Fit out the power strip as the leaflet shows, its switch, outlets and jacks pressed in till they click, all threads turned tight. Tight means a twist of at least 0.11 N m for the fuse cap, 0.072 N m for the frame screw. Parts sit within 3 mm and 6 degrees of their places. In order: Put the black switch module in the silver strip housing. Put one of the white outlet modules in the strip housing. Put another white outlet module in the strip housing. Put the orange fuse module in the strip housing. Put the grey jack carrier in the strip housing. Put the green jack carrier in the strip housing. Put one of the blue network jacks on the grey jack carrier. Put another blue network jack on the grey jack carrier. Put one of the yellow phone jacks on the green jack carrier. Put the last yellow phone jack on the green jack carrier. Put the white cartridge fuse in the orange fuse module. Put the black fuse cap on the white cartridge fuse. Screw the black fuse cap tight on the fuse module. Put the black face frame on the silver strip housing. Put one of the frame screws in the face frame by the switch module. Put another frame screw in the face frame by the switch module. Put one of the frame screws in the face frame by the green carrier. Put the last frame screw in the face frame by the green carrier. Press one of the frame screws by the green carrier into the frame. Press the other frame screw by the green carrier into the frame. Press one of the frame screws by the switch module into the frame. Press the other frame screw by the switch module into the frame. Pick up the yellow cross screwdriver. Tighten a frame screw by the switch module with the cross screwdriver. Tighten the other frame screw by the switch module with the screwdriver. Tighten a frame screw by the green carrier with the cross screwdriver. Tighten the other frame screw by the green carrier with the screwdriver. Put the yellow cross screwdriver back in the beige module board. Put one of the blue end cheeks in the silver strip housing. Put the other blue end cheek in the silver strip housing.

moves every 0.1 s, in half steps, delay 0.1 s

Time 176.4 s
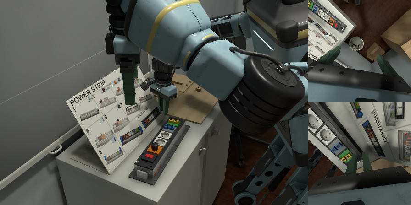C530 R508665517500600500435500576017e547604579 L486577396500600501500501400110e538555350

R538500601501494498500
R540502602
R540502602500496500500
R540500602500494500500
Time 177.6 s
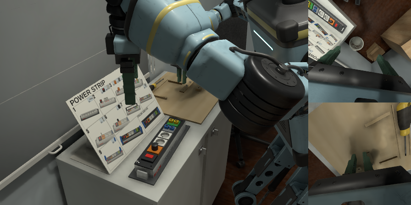C530 R533665584500600500428500569020e596579608 L486577396500600501500501400110e538555351

R538508596
R533514587500496500500
R523524558
R513532528
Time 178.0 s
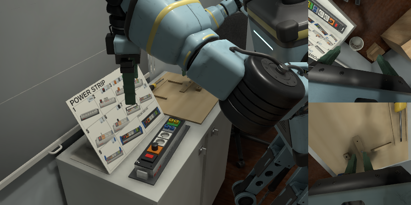C530 R541667604500600500425500566020e605572608 L486577396500600501500501400110e538555351

R504528506
R499518502
R500510500
hold
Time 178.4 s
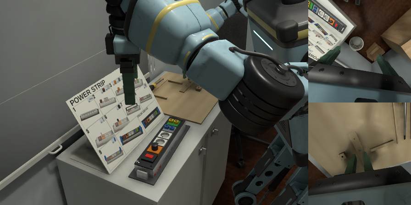C530 R542672606500600500425500566020e604573608 L485577396500600501500501400110e538555351

R500502500
hold
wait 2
R500524500
R500546500
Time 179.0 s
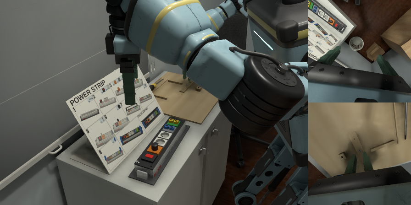C530 R542673606500600500425500566020e604573608 L486577396500600501500501400110e538555351

R500548500
R499536502
R502522501
hold
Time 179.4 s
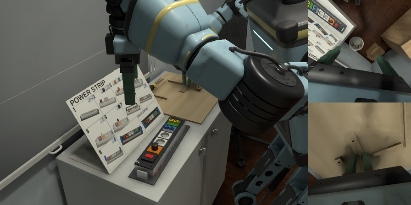C530 R542682606501600500425500566020e600578608 L485577396500600501500501400110e538555351

hold
R500500500500500500480
R500500500
hold
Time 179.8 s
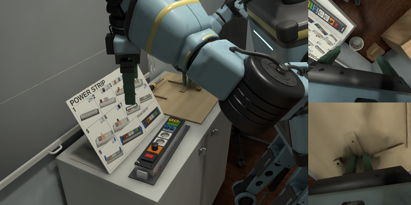C530 R542683606500600500425500566012e599578608 L486577396500600501500501400110e538555351

hold
R500496500
R500474500
R500448500
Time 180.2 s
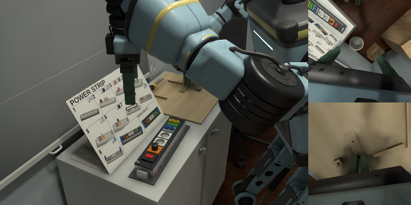C530 R542682606501600500425500566008e600578608 L486577396500600501500501400110e538555351

R498422499e537472502
R495408488500498500500e538472499
R486428455500494500500
R478462422500488500500
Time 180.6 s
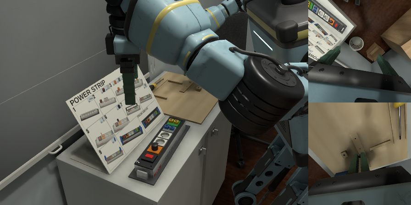C530 R541665604500600500424500565008e606572608 L486577396500600501500501400110e538555351

R469488405500486500500
R467498399498486499500
R468500397498486499500
R468500396500484500500
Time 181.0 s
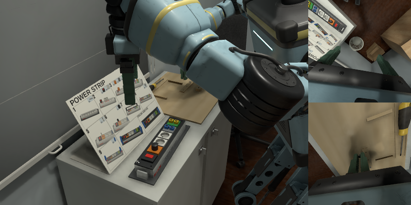C530 R535662583500600500418500557008e601575608 L485577396500600501500501400110e538555351

R468500397499484502500
R468500397499486502500
R468500397500486500500
R468500397500486500500e419538474
